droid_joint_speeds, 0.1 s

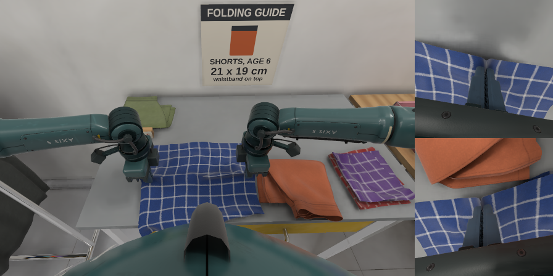R joints 77 35 -99 105 -106 77 -19, 418 -120 821, 2 -1 -100, -100 -2 -2, 2. L joints 74 44 -96 110 -108 77 -20, 404 167 819, 1 -1 -100, 100 4 1, 2. Torso joints 389. Base. Head 0 48. Camera 107 0 1315, 67 0 -74, 0 -100 0

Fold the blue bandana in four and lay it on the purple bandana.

[0.23, 0.10, 0.15, 0.22, 0.17, 0.21, -0.04, 0.97, 0.21, 0.12, 0.17, 0.20, 0.20, 0.18, 0.01, 0.97, 0.001, 0.000, 0.000, 0.00, 0.00, 0.00]
